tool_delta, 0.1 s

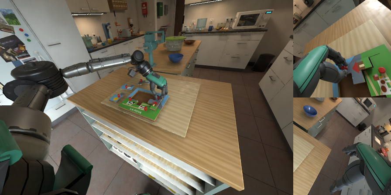R 313 -80 290, 0 100 0, 51 0 86, 96, tips 15 -12 123, 21 106 124, 4 106 125, -13 107 122, -28 104 102. L 34 330 408, 0 100 -1, -95 0 32, 5, tips 15 -36 124, 24 -56 125, 6 -56 125, -10 -42 56, -22 -42 51. Base. Head 31 30. Camera 380, -6 63 78, 100 9 0

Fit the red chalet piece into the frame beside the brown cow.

R500500500 L501499502500500500495t501491497i499506498m500503499r500500500l500500501 B500500500
